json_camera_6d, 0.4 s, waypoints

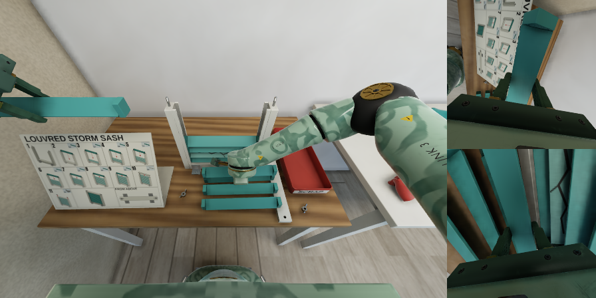R 63 92 611, 6 25 97, -2 -97 25, 42. L -422 -94 343, 0 26 97, 0 -97 26, 42. Base. Head 0 50. Camera 1321, 0 -64 -77
{"right": {"position": [0.063, 0.092, 0.611], "rotation": [-0.998, 0.038, 0.051, -0.023, -0.967, 0.254], "gripper": 0.042}, "left": {"position": [-0.422, -0.094, 0.343], "rotation": [-1.000, 0.002, -0.003, -0.003, -0.966, 0.260], "gripper": 0.042}, "base": [0.000, 0.000, 0.000], "head": [-0.002, 0.873]}

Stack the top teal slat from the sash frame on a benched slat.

{"right": {"position": [0.064, 0.097, 0.618], "rotation": [-0.998, 0.038, 0.051, -0.023, -0.962, 0.272], "gripper": 0.053}, "left": {"position": [-0.421, -0.094, 0.343], "rotation": [-1.000, 0.003, -0.002, -0.003, -0.966, 0.260], "gripper": 0.033}, "base": [0.000, 0.001, 0.000], "head": [0.001, 0.872]}
